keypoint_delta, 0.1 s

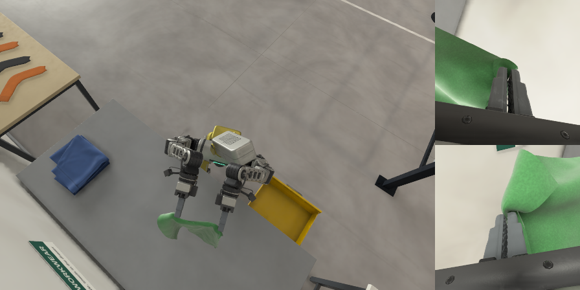R -94 875 124, -24 38 -89, 9 93 37, 3. L 64 878 78, -24 39 -89, -10 -92 -38, 4. Base. Camera 2217, 5 91 42, 100 -6 0

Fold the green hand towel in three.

R501500500499504502499495499 L501500500499503502498495499 B500500434
